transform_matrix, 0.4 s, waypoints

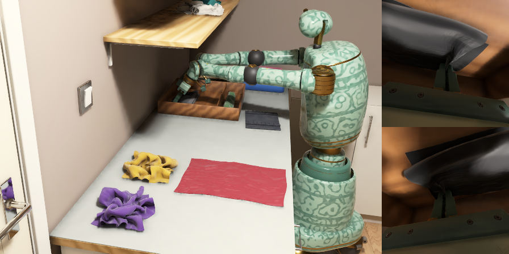R 797 -93 28, 50 -1 -87, 1 100 0, 4. L 800 75 31, 51 0 -86, 1 100 1, 3. Base. Camera 332 2028 740, 18 -90 -39, -98 -21 3
right matrix: -0.868 0.014 0.497 0.797 0.012 1.000 -0.007 -0.093 -0.497 0.000 -0.868 0.028; gripper: 0.004
left matrix: -0.860 0.013 0.510 0.800 0.017 1.000 0.003 0.075 -0.510 0.011 -0.860 0.031; gripper: 0.003
base: 0.000 0.000 0.000

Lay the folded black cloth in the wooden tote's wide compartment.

right matrix: -0.866 0.018 0.500 0.797 0.013 1.000 -0.012 -0.095 -0.500 -0.004 -0.866 0.026; gripper: 0.019
left matrix: -0.857 0.005 0.515 0.802 0.009 1.000 0.005 0.075 -0.515 0.009 -0.857 0.029; gripper: 0.018
